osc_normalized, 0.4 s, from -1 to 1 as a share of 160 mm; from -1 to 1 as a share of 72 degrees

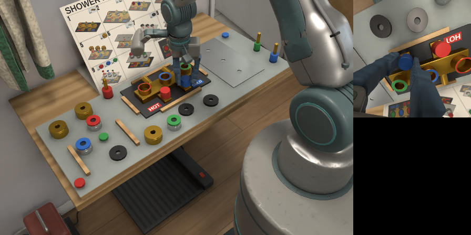R 529 -2 67, 0 1 -100, 58 81 1, 30. Camera -152 469 773, 57 -38 -73, -58 -81 -4

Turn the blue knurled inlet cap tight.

[0.027, -0.075, -0.001, -0.004, 0.001, -0.705, 0.55]
